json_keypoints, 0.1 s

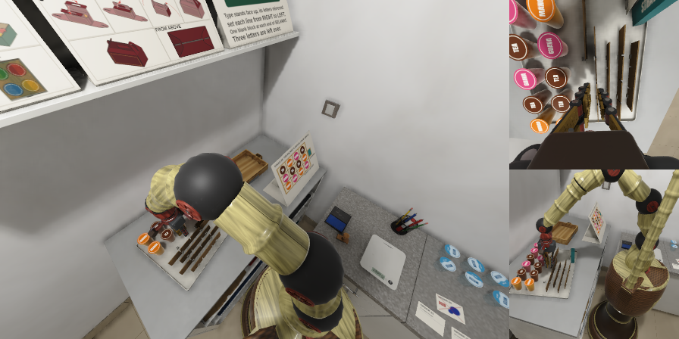R 444 392 948, 0 0 -100, -76 -64 0, 15. Base. Camera 51 172 1747, 62 -21 -75, -32 -95 0
{"arm": {"points": [443.2, 391.2, 1067.9, 456.9, 402.7, 948.0, 430.3, 380.3, 947.8]}, "base": [0.0, 0.0, 0.000]}

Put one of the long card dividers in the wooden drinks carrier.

{"arm": {"points": [441.6, 387.4, 1060.0, 455.2, 398.9, 940.1, 428.6, 376.5, 940.0]}}
